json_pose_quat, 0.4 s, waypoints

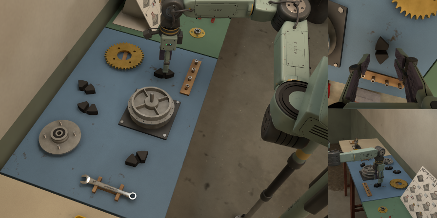R 672 -184 69, 0 0 -100, 48 -88 0, 54. Base. Camera 337 621 903, 23 -57 -79, -89 -46 8
{"arm": {"position": [0.672, -0.184, 0.069], "rotation": [0.002, 0.969, 0.246, 0.000], "gripper": 0.054}, "base": [0.000, 0.000, 0.000]}

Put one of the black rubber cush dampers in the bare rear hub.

{"arm": {"position": [0.671, -0.183, 0.043], "rotation": [0.002, 0.968, 0.250, 0.000], "gripper": 0.046}}
